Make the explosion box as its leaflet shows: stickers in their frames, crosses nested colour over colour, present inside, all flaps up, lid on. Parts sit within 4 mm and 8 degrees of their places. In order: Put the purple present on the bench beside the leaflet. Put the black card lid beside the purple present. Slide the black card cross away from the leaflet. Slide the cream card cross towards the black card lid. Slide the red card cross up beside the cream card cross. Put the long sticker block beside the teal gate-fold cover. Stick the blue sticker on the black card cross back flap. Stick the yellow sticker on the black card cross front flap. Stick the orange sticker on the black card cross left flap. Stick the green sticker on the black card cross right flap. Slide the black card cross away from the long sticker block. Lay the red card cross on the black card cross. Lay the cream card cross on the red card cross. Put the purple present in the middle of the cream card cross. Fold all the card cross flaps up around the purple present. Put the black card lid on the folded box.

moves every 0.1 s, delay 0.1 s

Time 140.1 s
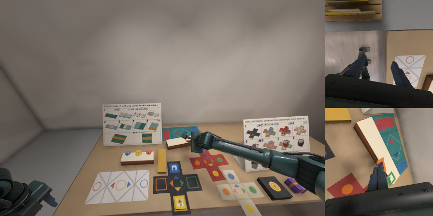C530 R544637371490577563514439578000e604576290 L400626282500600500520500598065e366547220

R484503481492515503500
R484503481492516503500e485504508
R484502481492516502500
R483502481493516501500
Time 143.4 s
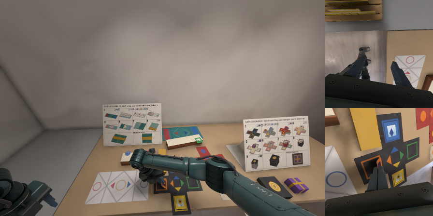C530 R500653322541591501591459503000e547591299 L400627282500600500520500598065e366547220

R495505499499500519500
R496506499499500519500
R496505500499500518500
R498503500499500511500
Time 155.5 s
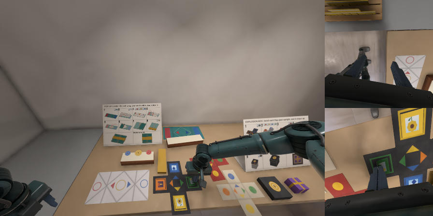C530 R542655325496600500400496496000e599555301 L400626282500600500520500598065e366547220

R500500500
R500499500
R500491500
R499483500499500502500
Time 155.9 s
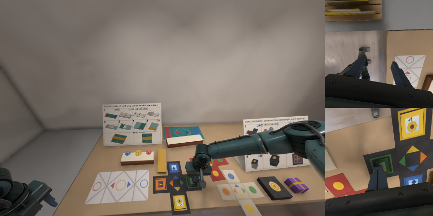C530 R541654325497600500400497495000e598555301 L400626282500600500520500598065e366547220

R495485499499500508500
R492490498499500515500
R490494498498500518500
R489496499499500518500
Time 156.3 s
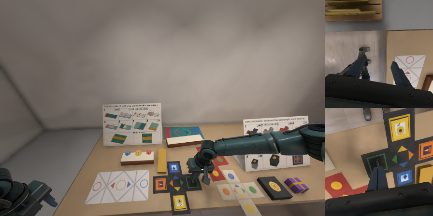C530 R539648325481598499402481496000e604553298 L400626282500600500520500598065e366547220

R489497499499500518500
R490498499499500518500
R495504499499500514500
R500511500500500509500
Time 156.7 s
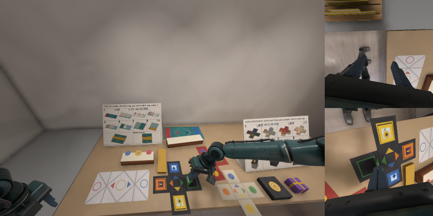C530 R535647325456590498410456496000e611557291 L400626282500600500520500598065e366547220

R505512500500500502500
R509510500500500494500e496496505
R509508500500500488500
R507506501501500484500
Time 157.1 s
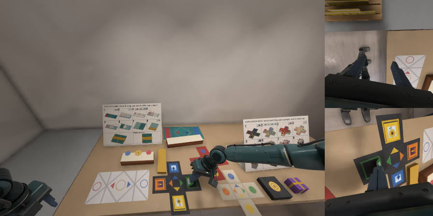C530 R537652325458591498410457496000e611560290 L400626282500600500520500598065e366547220

R506505500501500481500
R505504501501500481500
R505504502501500482500
R504503501501500483500
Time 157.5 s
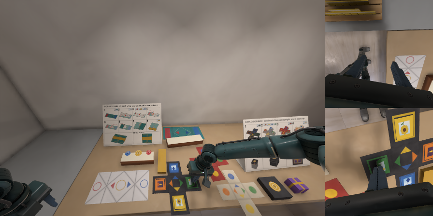C530 R540655325483599499402483496000e604556297 L400627282500600500520500598065e366547220

R502502501501500489500
hold
R501500500
hold
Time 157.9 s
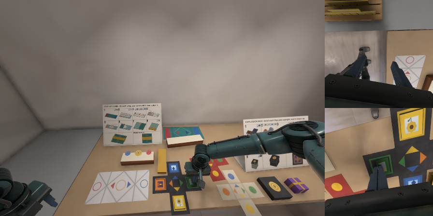C530 R540655325496600500400496496000e598555302 L400627282500600500520500598065e366547220

hold
hold
R499500500
R499500499
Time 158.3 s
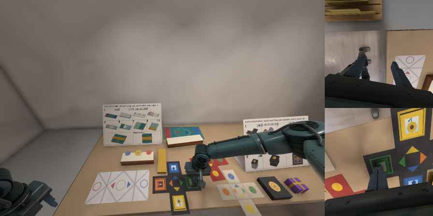C530 R541655325496600500400496495000e598555302 L400627282500600500520500598065e366547220

hold
hold
hold
R500503500e497499502
R500507500
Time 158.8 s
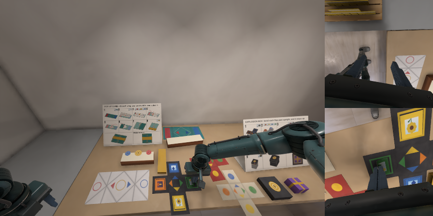C530 R540655325496600500400496495000e598555302 L400627282500600500520500598065e366547220

R500508501
R500507500500500500518
R502506500
R504505500
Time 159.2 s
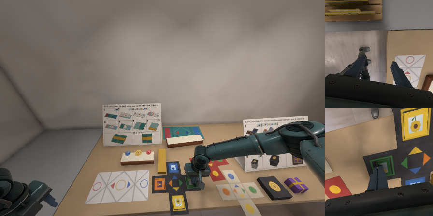C530 R540658325496600500400496496000e597556302 L400627282500600500520500598065e366547220

R505504500
R504503500
R503503499
hold
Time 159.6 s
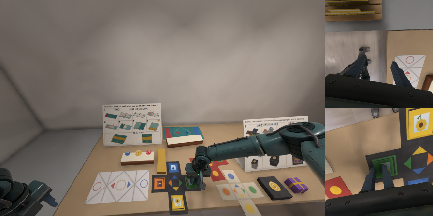C530 R542659325496600500400496496018e597556302 L400627282500600500520500598065e366547220

hold
R501500500 L514495513500508500491
R500494500 L527490527500515500500
R499478501 L532488532500518500500
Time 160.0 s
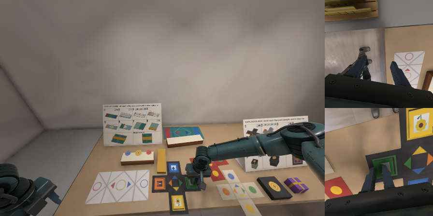C530 R542658325496600500400496496018e598556302 L404625286500600500528500596057e365547223

R498461500500499500540 L532488531500518500491
R498453498500497499540 L531488530500518500500
R498453497500495499540 L531488530500518500491
R497454498500494499540e505472496 L532488531500518500500
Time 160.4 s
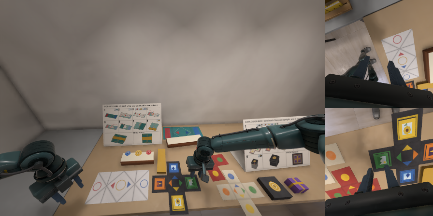C530 R541641325497600500400497492034e601549300 L418620300500600500553500585043e367548245

R497454498499494498540 L531489531500518500491
R497454497499494498535 L531488531501518499500e518493542
R497454497500494499500 L531488530501518499491
R498454497500494499500 L531488530500518500500
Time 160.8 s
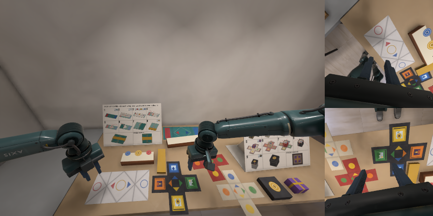C530 R540621324499600500402499483070e604537298 L432615313500600500575500567025e374547264

R497457497500495498500 L532489531500518500491
R498475499499497499500 L532489531501518500500
R499493500 L531488531501518500495
L531488531500518500500
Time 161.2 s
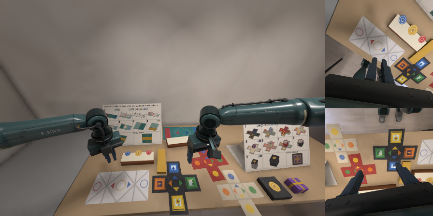C530 R539607323500600500403500476082e606530295 L446610327500600500590500543008e385545281

R500500500500500500500 L529489529500516500497
R500500500 L518494518501510499500
hold
L500500500
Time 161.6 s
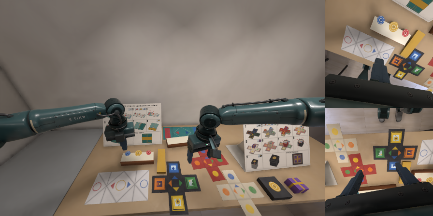C530 R539607323500600500403500476082e605530295 L455606337500600500597500525000e396543291

hold
L500500500
B498497498
B496491494
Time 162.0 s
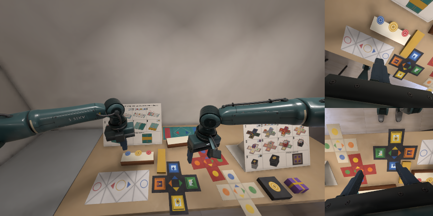C530 R539607323500600500403500476082e605530295 L456606337500600500597500525000e396544291

B493485489
B490479484
B487474481
B485470478
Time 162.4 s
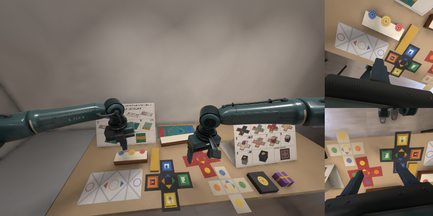C530 R539607323500600500403500477082e603530296 L456606337500600500597500525000e394544291

B484468476
B484467476
B484466476
B484467476
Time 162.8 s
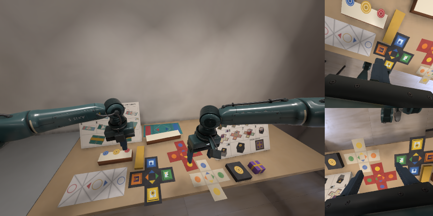C530 R539607323500600500403500477082e603530297 L455606337500600500597500525000e394544291

B485470477
B487473480
B490478484
B492483488
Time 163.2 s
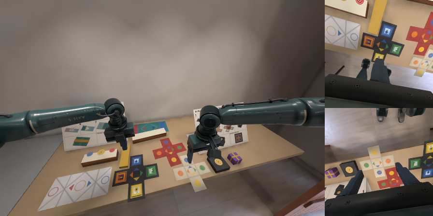C530 R539607323500600500403500476082e603530296 L455606337500600500597500525000e394544291

B494489491
B497495496
hold
hold
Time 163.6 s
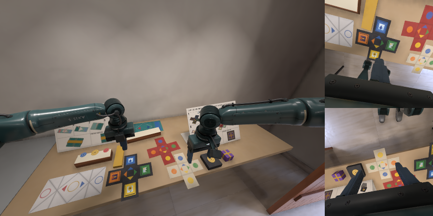C530 R539607323500600500403500476082e605530295 L455606337500600500597500525000e396544292

hold
hold
hold
R500503500 L500503500
